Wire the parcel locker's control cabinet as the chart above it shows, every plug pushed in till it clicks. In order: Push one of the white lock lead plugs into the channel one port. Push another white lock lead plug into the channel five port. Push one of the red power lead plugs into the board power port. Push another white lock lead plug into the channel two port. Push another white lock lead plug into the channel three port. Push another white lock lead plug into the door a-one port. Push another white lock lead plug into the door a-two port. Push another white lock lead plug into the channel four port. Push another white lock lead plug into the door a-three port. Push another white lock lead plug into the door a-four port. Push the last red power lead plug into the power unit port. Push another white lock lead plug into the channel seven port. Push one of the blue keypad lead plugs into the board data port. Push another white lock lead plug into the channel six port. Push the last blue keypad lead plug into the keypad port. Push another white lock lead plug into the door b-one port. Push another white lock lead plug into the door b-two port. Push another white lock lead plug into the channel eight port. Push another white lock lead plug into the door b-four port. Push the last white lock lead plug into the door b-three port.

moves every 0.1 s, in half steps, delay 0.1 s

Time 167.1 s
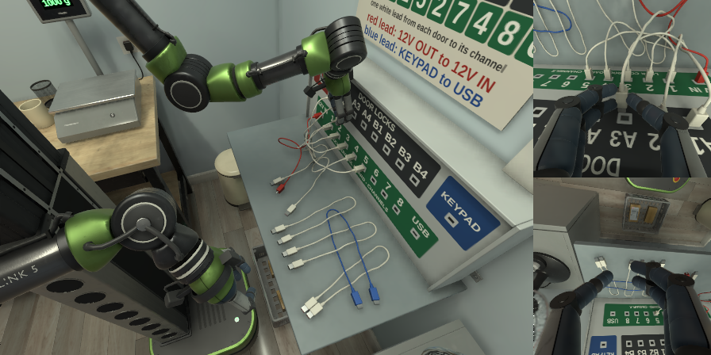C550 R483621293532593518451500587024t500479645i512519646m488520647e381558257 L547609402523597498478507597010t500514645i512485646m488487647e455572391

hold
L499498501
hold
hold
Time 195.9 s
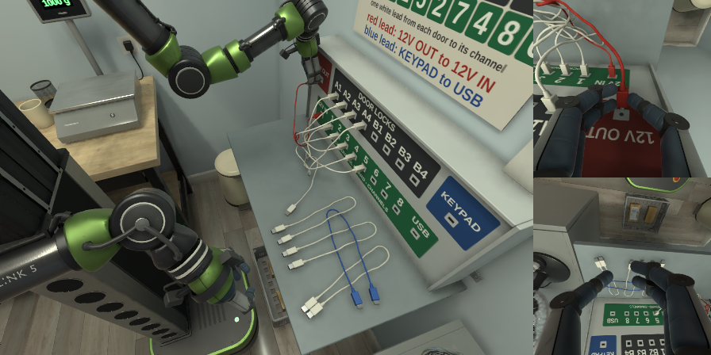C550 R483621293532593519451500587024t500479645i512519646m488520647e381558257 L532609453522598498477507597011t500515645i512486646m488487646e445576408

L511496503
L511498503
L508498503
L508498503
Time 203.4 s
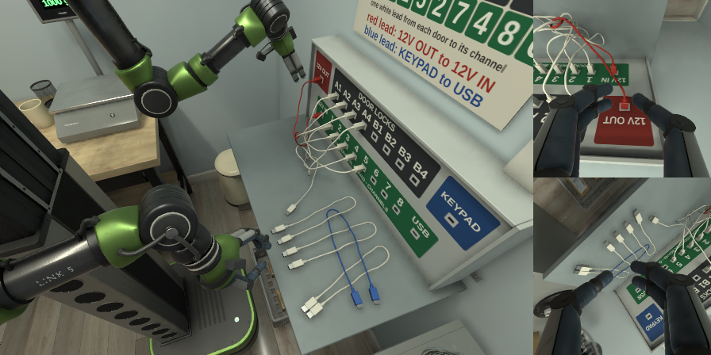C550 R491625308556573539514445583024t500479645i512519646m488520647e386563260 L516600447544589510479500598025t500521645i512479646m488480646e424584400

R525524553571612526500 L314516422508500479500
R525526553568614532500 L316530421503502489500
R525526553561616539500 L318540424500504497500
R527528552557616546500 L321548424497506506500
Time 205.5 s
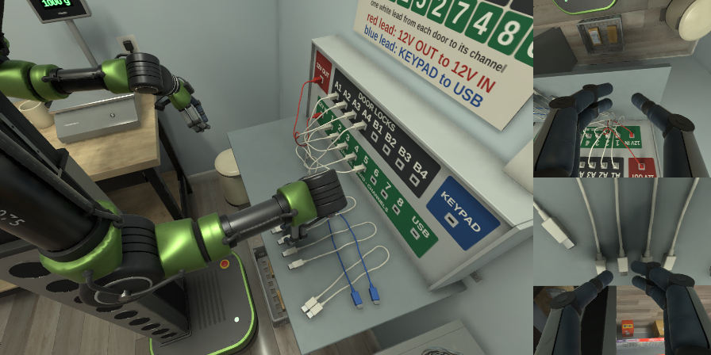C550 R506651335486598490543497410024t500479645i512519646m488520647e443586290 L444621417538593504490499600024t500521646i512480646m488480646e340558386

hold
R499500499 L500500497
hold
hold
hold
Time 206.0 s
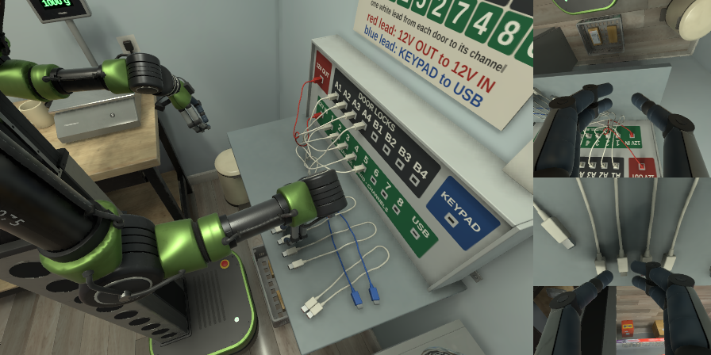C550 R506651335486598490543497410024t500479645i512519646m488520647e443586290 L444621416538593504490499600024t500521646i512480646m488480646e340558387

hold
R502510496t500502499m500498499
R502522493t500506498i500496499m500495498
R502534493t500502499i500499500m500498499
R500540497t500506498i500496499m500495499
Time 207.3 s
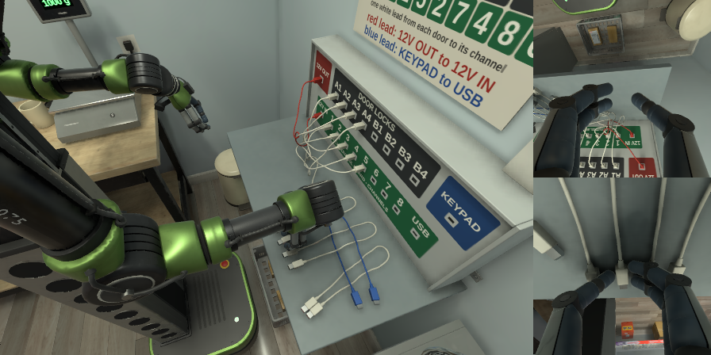C550 R506658334486598489543496410019t500482645i512517646m488519647e444586291 L444621416538593504490499600024t500521646i512480646m488480646e340558387

Rt500496501m500499499
Rt500504501i500497501m500494500
Ri500496501
Rt500505500m500495500
Rt500506500i500494500m500494500
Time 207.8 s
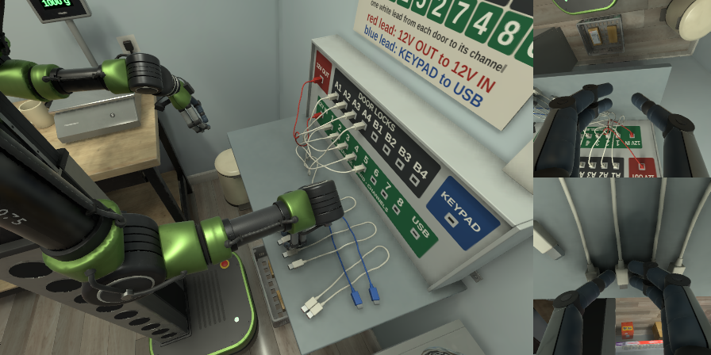C550 R506658334487599489543496410015t500484646i512516647m488515647e444586291 L444621416538593504490499600024t500521646i512480646m488480646e340558387

R499506499t500501499i500494499m500499499
Rt500505498i500496498m500496498
Rt500512495i500491496m500491496
Rt500518492i500487495m500486494
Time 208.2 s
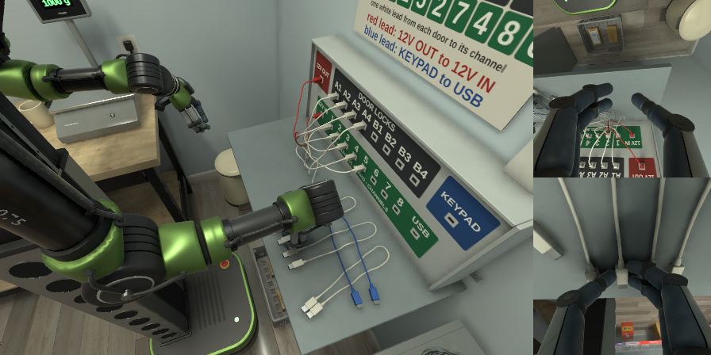C550 R506658334487599489543496410013t500484646i512515647m488514647e444586291 L444621416538593504490499600024t500521646i512480646m488480646e340558387

Rt500518492i500487495m500486494
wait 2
R499502499
R500496497
R503484497503502497500
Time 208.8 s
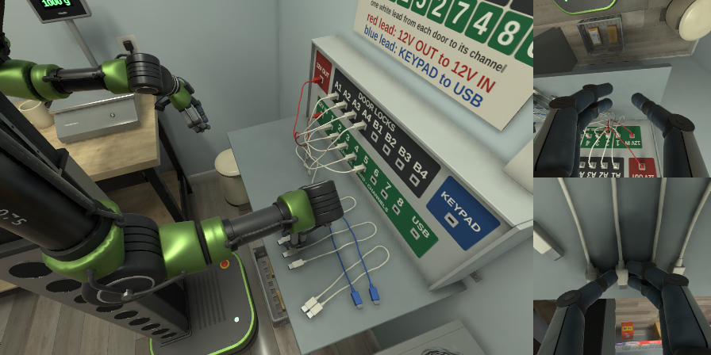C550 R506658334487599489543496410011t500486645i512514646m488514646e444586291 L444621416538593504490499600024t500521646i512480646m488480646e340558387

R513470493505496485500
R529456490505488470500t500512495i500491497m500490496
R543452487504468455500
R553456486500444442500
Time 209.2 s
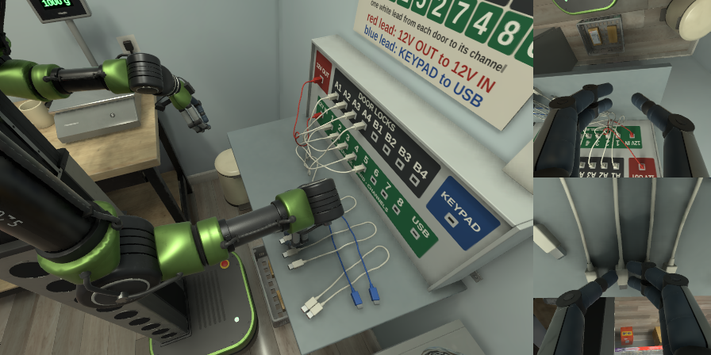C550 R508655333493599491544495410011t500486645i512514646m488514646e441586290 L444621416538593504490499600024t500521646i512480646m488480646e340558387

R556466489494424435500m500489496
R558474492488408432500
R557480496481400436500
R557482499476394440500
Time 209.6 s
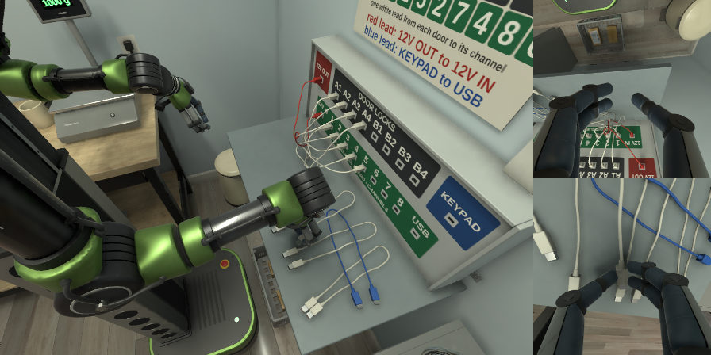C550 R519649331533594494571471435011t500486645i512514646m488514647e434586287 L444621416538593504490499600024t500521646i512480646m488480646e340558387

R554486502472392447500
R552486506469388452500
R552488509464388459500
R551490510459386465500
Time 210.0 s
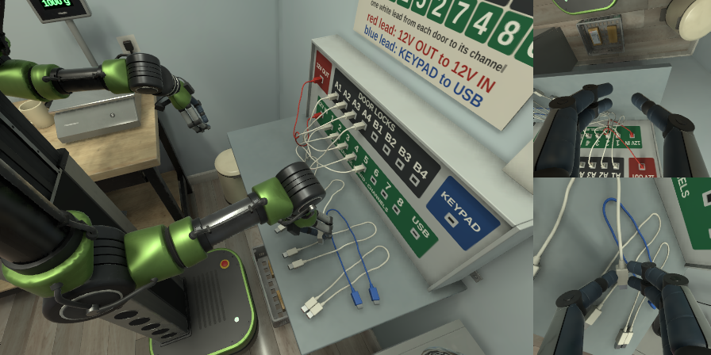C550 R527646332557582507581445481011t500486645i512514646m488514647e433585286 L444621416538593504490499600024t500521646i512480646m488480646e340558387

R551490513456388470500
R549490517453388476500t500513494i500489496m500488495
R549490523450388481500t500515494i500488496m500487495
R552488526444388487500t500516493i500486495m500485494
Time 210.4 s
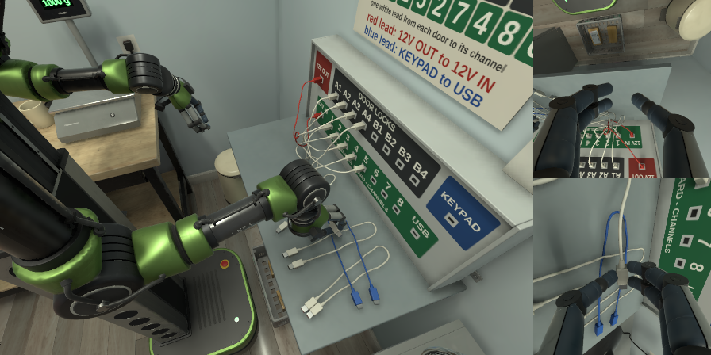C550 R537644335560575528559435548011t500486645i512514646m488514646e438586288 L444621416538593504490499600024t500521646i512480646m488480646e340558387

R550488530441390493500
R554486534436392497500
R557486540435394504500
R562484549432396509500
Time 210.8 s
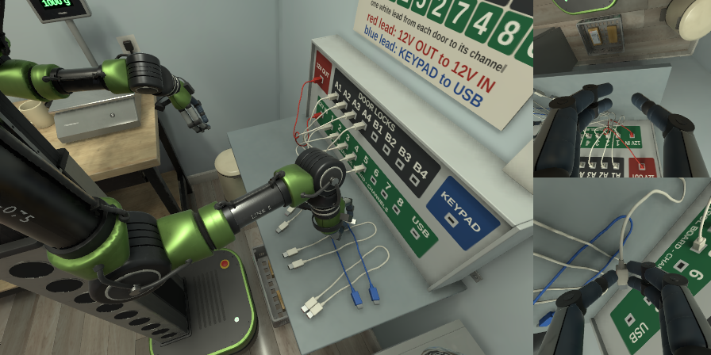C550 R543643339546582535520452585011t500486645i512514646m488514646e446585293 L444621416538593504490499600024t500521646i512480646m488480646e340558387

R569484553436408514500
R579482558444426517500
R576482552457450516500
R564484539473474512500
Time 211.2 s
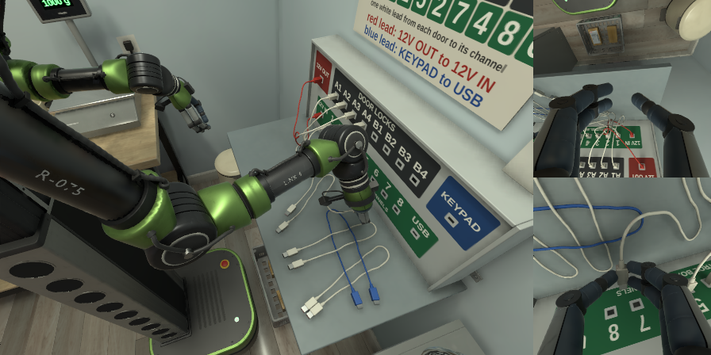C550 R554641347525594523474484595011t500486645i512514646m488514646e463582304 L444621416538593504490499600024t500521646i512480646m488480646e340558387

R543488523486490508500
Rt500514494i500488495m500487495
Rt500511496i500490497m500489496
hold
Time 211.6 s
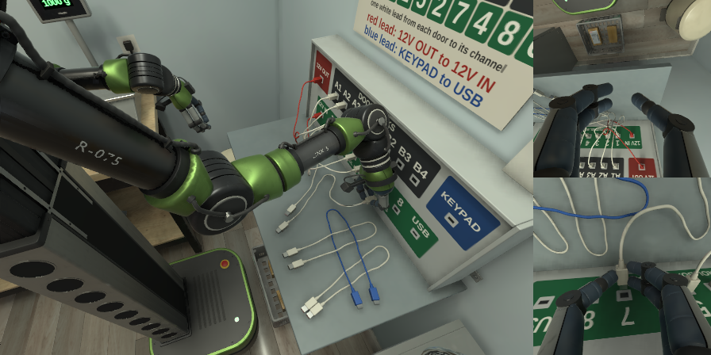C550 R562640352517598514464493593011t500486645i512514646m488514646e475576312 L444622417538593504490499600024t500521646i512480646m488480646e340558387

hold
Ri500490496
hold
R504498502500498503500
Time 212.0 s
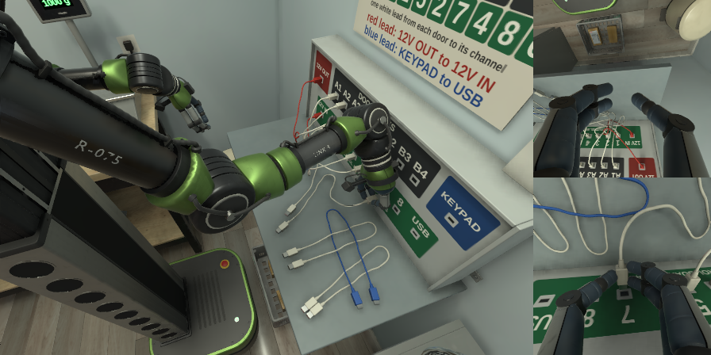C550 R563639351517598514464493593011t500486645i512514647m488514646e475575313 L444621416538593504490499600024t500521646i512480646m488480646e340558387

R510496505500496506500
R514494506500494506500
R514494506
R513496505
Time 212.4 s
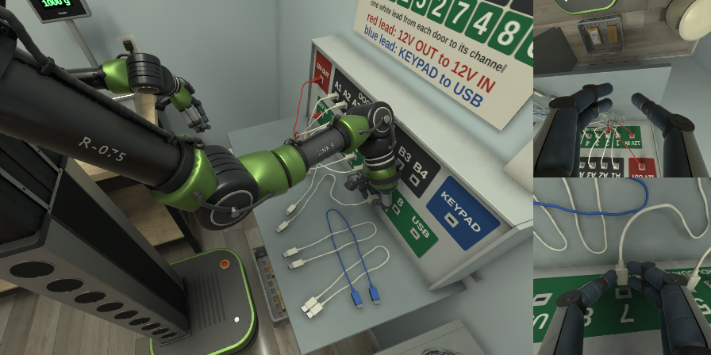C550 R564639352514598514462493592011t500486645i512514647m488514646e478574314 L444621416538593504490499600024t500521646i512480646m488480646e340558387

R511498503
R513498502
R513498502
R511498503
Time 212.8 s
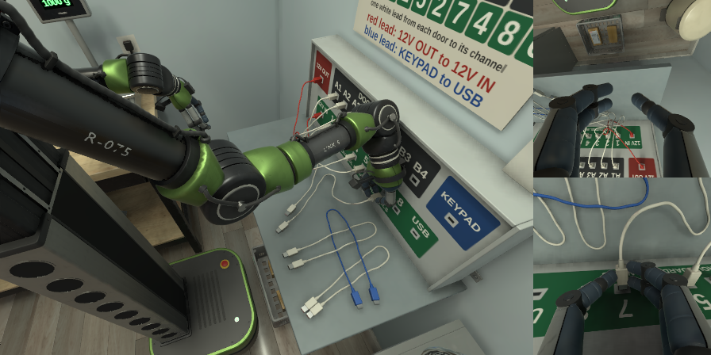C550 R566639353514598514461492592011t500486645i512514647m488513646e479573315 L444622416538593504490499600024t500521646i512480646m488480646e340558387

Rt500513495i500489496m500488496
Rt500515494i500488495m500487495
Rt500517492i500486494m500486494
hold
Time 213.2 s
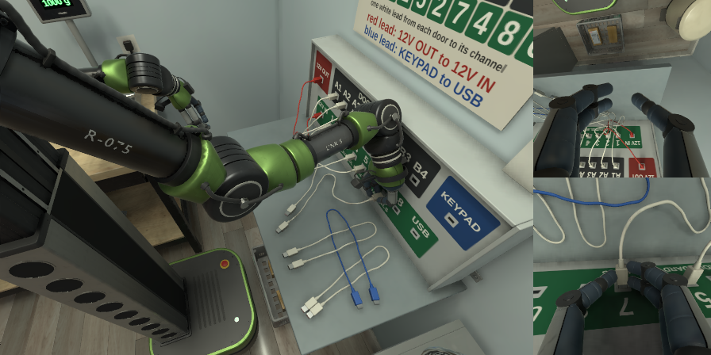C550 R567639353513598514461493592011t500486645i512514647m488513647e481572316 L444621416538593504490499600024t500521646i512480646m488480646e340558387

hold
Rt500516493
Rt500519491i500484493m500483493
R503498500t500528485i500477489m500477489
R506498500t500529484i500476488m500476488
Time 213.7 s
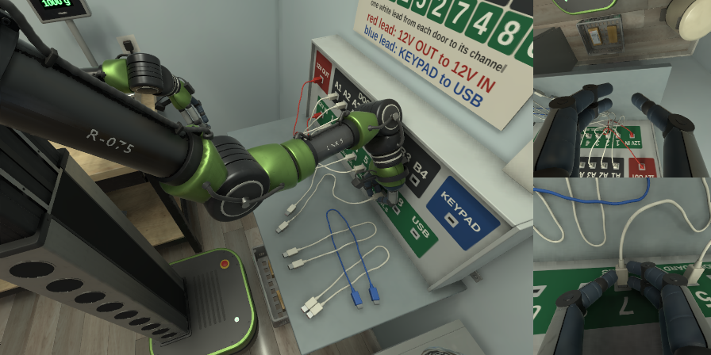C550 R567639353514598514461493592010t500486645i512514646m488513646e481572316 L444621416538593504490499600024t500521646i512480646m488480646e340558387

R511498503
R518498505m500475488
R524498508
R528498509
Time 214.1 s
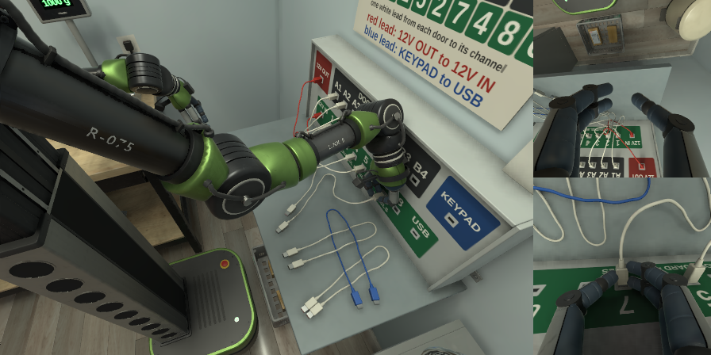C550 R568639353513598513461493592010t500487645i512514646m488513646e482571316 L444621416538592504490499600024t500521646i512480646m488480646e340558387

R528498509
R520498506t500529483m500476489
R511498503
R500498500 L506500500499500501500
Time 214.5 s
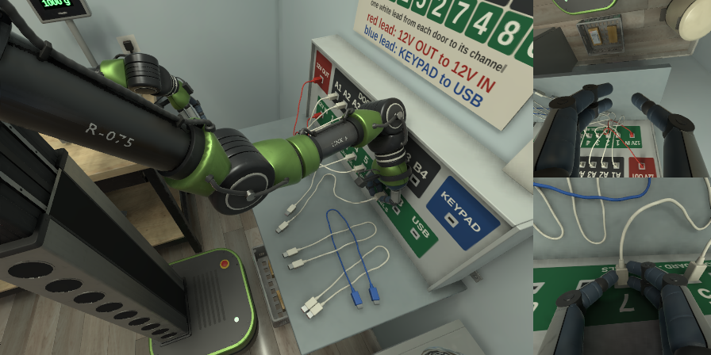C550 R569639354512598513461493592010t500487645i512514646m488513646e484570317 L443621416538592504490499600024t500521646i512480646m488480646e340558387

R499498499
hold
hold
hold
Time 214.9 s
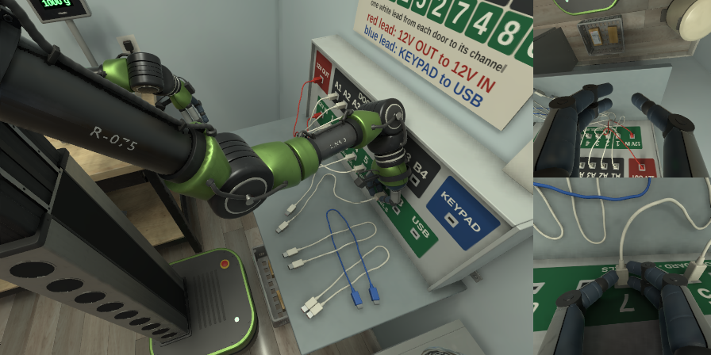C550 R569639354513598514461492592010t500487644i512514646m488513646e482571316 L444621416537593504490500600024t500521646i512480646m488480646e340559386

hold
R499498501t500515493i500488495m500487495
R497496500t500500499i500499500m500499500
R493486498504500493500t500499500i500501500m500501500
R485474492510502485500t500498500i500503500m500503500
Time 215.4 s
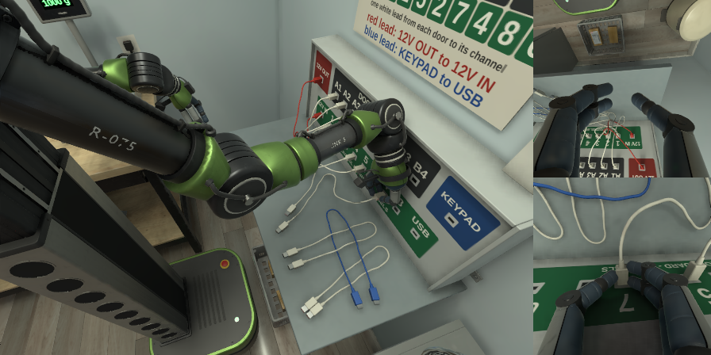C550 R568639354514598514461492592011t500486645i512514646m488513647e482571316 L444621416537593504490500600024t500521646i512480646m488480646e340559386

R462454478522510474500t500498500i500504500m500504500
R438438457534526468500t500497500i500504500m500504500
R426440433546554470500t500497500i500503500m500504500
R425450414559582478500t500497500
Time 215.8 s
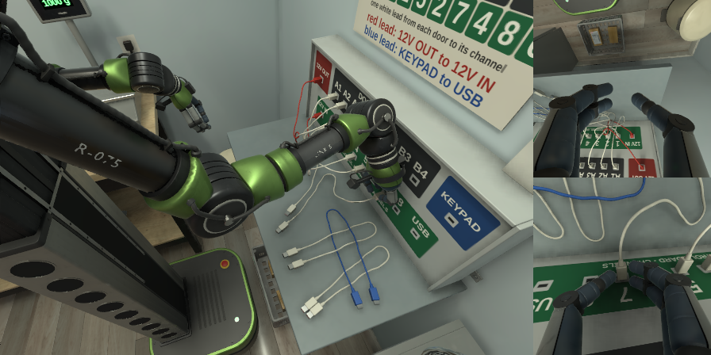C550 R565633352525594522465488593018t500483645i512518647m488517647e472578309 L444621417537593504490500600024t500521646i512480646m488480646e340558386

R437466400563604488500
R451482392562618496500
R465494387555624506500t500499501 L500500500
R477506382549628511500
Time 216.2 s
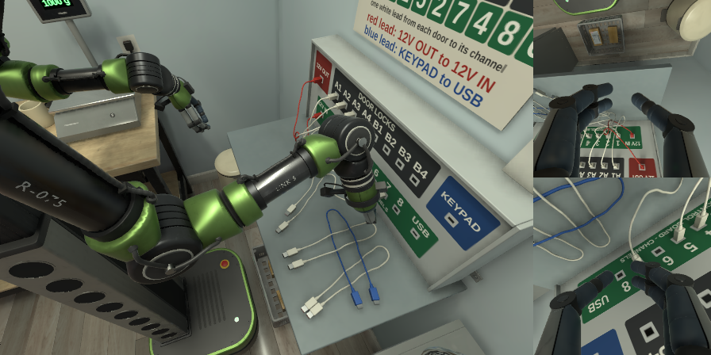C550 R554626336550581531516456588023t500480645i512520647m488520647e452585295 L444621416537593504490500600024t500521646i512480646m488480646e340559386

R488518377539630518500
R497534371530630524500
R507558370519622535500
R515580373510610543500
